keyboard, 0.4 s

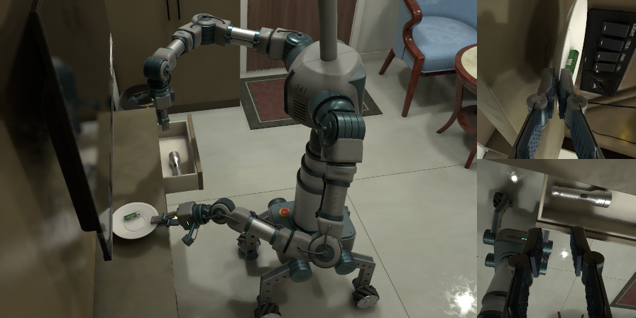R -257 1011 1306, 1 100 0, -44 0 90, 28. L -253 1130 964, -95 31 7, -30 -95 2, 2. Base. Camera 1319, 0 67 74, 100 0 0

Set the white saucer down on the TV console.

R> r1 L> a3 f24 s18 x2
